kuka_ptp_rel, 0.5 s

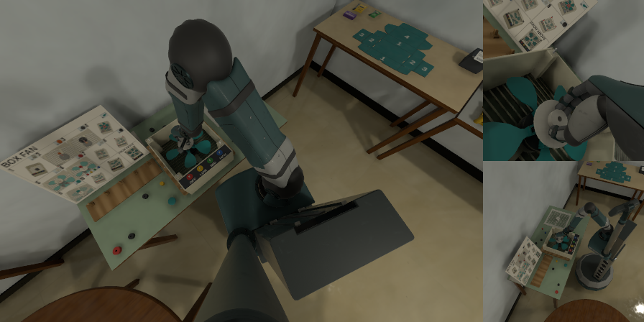R joints -33 34 128 -19 0, 454 275 859, 0 0 -100, 84 54 0, 25, tips 15 26 124, 24 66 125, 6 67 125. Torso joints 647. Base. Camera -8 152 1573, 34 -13 -93, -37 -93 0

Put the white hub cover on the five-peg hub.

PTP_REL {A1 0.03, A2 0.10, A3 -0.36, A4 0.27, A5 -0.02}
GRIP(10.1)
SET_thumb({thumb_x -0.6, thumb_y 1.7, thumb_z 0.1})
